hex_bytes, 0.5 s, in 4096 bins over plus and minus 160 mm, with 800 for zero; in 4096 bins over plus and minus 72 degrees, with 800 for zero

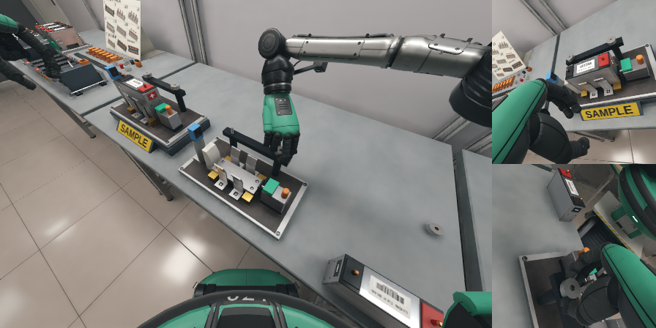R 89 314 288, -3 100 -3, 17 -2 -98, 23, tips 15 28 124, 24 66 125, 6 66 124, -10 40 62, -21 39 56. L -436 161 358, 0 100 0, -17 0 -98, 36, tips 15 -21 124, 24 -72 125, 7 -72 126, -10 -40 66, -22 -39 59. Base. Head 0 45. Camera 434, 0 79 61, 100 0 0

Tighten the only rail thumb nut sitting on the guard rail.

7FB81080882E7EAE15EBB80B8687DB7FE7CE7F68017E27F88028047DA7F88017E18008008008008008009E4800800800800800800800800800800800800800800800800800800800800
